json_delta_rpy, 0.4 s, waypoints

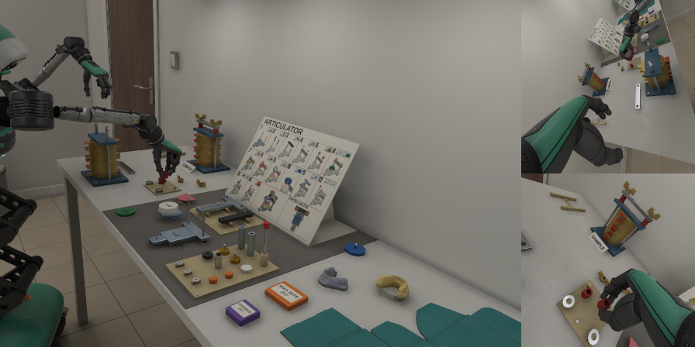R 643 -68 61, 0 0 -100, 71 70 0, 13, tips 15 31 124, 24 60 125, 6 58 125, -10 41 57, -21 41 52. L 369 350 263, 0 -1 -100, -86 52 0, 64, tips 15 -7 124, 24 -86 125, 6 -86 126, -10 -41 66, -21 -39 60. Base. Camera 650 -1449 513, 22 93 -31, 98 -21 6

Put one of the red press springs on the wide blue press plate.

{"right": {"position": {"x": -58.6, "y": 44.6, "z": 64.0}, "rotation": {"roll": 0.2, "pitch": 0.8, "yaw": 0.0}, "grip": 0.00, "thumb": {"thumb_x": 0.7, "thumb_y": 11.0, "thumb_z": -2.5}, "index": {"index_x": -1.0, "index_y": -5.3, "index_z": -1.6}, "middle": {"middle_x": 0.4, "middle_y": -5.5, "middle_z": -1.9}, "ring": {"ring_x": -1.0, "ring_y": 1.0, "ring_z": -1.0}, "little": {"little_x": 0.0, "little_y": 1.0, "little_z": -1.0}}, "left": {"position": {"x": -0.2, "y": 0.0, "z": 0.3}, "thumb": {"thumb_x": 0.1, "thumb_y": 0.6, "thumb_z": 0.0}, "index": {"index_x": 0.0, "index_y": -0.6, "index_z": 0.0}, "middle": {"middle_x": -0.1, "middle_y": -0.3, "middle_z": 0.0}, "ring": {"ring_x": -0.1, "ring_y": -0.1, "ring_z": -0.8}, "little": {"little_x": -0.6, "little_y": -0.1, "little_z": -0.5}}}
